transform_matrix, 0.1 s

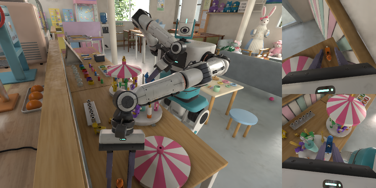R 290 -31 198, 21 -55 -81, -93 -37 1, 24. L 722 359 93, 29 31 -91, 88 -45 13, 49. Base. Camera 826 596 549, -53 -70 -48, -81 59 2
right matrix: 0.303 -0.929 0.213 0.290 -0.750 -0.370 -0.548 -0.031 0.588 0.006 -0.809 0.198; gripper: 0.024
left matrix: 0.373 0.881 0.290 0.722 0.835 -0.455 0.309 0.359 0.404 0.127 -0.906 0.093; gripper: 0.049
base: 0.000 0.000 0.000

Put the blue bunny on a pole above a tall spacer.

right matrix: 0.303 -0.929 0.212 0.290 -0.751 -0.370 -0.547 -0.031 0.587 0.006 -0.810 0.188; gripper: 0.000
left matrix: 0.373 0.881 0.291 0.722 0.835 -0.455 0.309 0.359 0.404 0.127 -0.906 0.075
